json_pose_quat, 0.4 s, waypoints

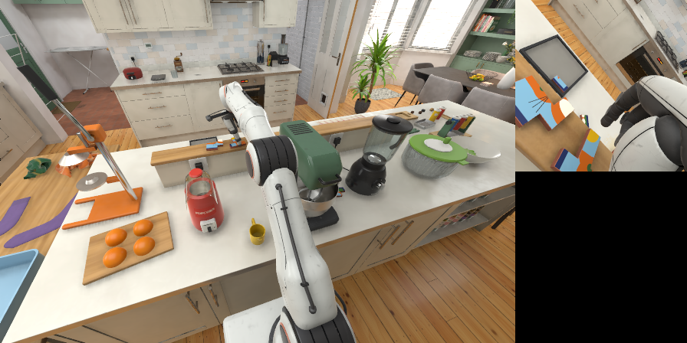R 889 -16 216, 2 -21 -98, 99 12 0, 65, tips 22 7 177, 22 126 178, 9 62 105, -14 57 92, -31 56 83. Base. Head -17 41. Camera 23 131 742, 72 -22 -66, -30 -95 0
{"arm": {"position": [0.889, -0.016, 0.216], "rotation": [0.080, 0.661, 0.742, -0.073], "gripper": 0.065, "thumb": [0.022, 0.007, 0.177], "index": [0.022, 0.126, 0.178], "middle": [0.009, 0.062, 0.105], "ring": [-0.014, 0.057, 0.092], "little": [-0.031, 0.056, 0.083]}, "base": [0.000, 0.000, 0.000], "head": [-0.302, 0.720]}

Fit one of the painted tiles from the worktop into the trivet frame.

{"arm": {"position": [0.868, -0.032, 0.261], "rotation": [0.082, 0.671, 0.734, -0.069], "thumb": [0.022, 0.008, 0.177], "middle": [0.009, 0.061, 0.106], "ring": [-0.014, 0.057, 0.093], "little": [-0.030, 0.055, 0.084]}, "head": [-0.303, 0.719]}
